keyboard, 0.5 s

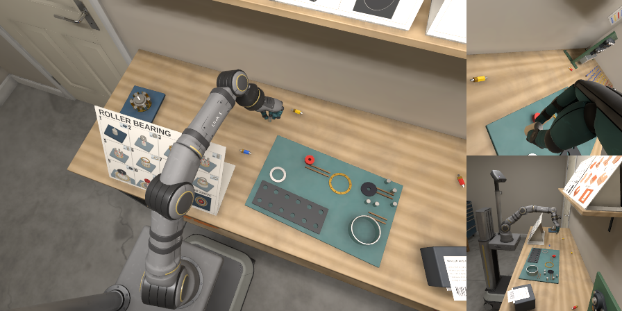R 73 794 437, 0 100 -1, 100 0 -5, 3, tips 13 27 105, 13 49 105, 6 37 55. Base. Camera 1871, -5 93 36, 100 5 0

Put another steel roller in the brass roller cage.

> w1 x3
